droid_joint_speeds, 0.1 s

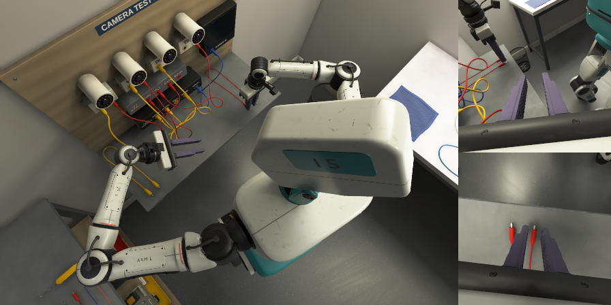R joints 84 38 -90 93 85 -87 43, 494 -183 43, 0 0 -100, -20 98 0, 24. L joints 75 72 -77 113 -41 62 -79, 379 134 189, -10 -85 -52, -97 19 -13, 29. Torso joints 343. Base. Camera 53 242 1038, 27 -21 -94, -51 -86 4

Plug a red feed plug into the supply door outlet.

[0.00, 0.01, 0.00, 0.00, 0.00, 0.00, 0.00, 0.81, -0.62, -0.11, -0.01, 0.19, 0.59, -1.01, -0.33, 0.77, 0.000, 0.000, 0.000, 0.00]
